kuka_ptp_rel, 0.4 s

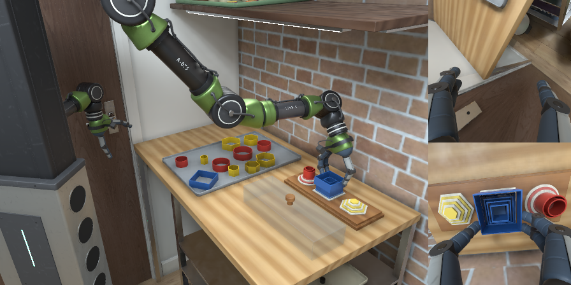R joints 59 31 57 -39 -82 -98, 323 -753 78, 0 1 -100, 74 67 1, 66, tips 0 -40 145, 12 43 146, -12 43 146. L joints -18 -8 112 4 -108 -3, 457 78 100, 53 -27 -80, -76 27 -60, 126, tips 0 75 145, 12 -74 147, -12 -74 147. Torso joints 769. Base. Camera -713 -603 682, 88 21 -43, 21 -98 -4

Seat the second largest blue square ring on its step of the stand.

R: PTP_REL {A1 0.03, A2 0.60, A3 -3.39, A4 -0.31, A5 2.17, A6 1.79}
R: GRIP(51.0)
